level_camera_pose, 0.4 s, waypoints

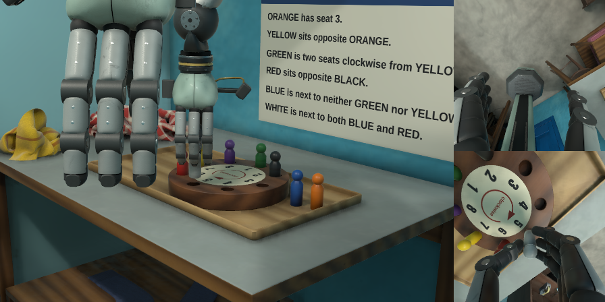R -54 265 1010, -1 100 0, -1 0 -100, 18, tips 0 -18 144, 23 13 146, 0 18 147, -23 13 146. L -77 106 450, 0 100 0, 1 0 100, 126, tips 0 76 145, 23 -74 147, 0 -74 147, -23 -74 147. Camera 359, 0 25 97, 100 -1 0
R487566502499600500499500400018t500500500i500500500m500500500r500500500 L481526363500600500501500600126t500500500i500500500m500500500r500500500

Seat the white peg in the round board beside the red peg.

R486567503499600500499500400003t500503499m500496499 L481526362500600500501500600126
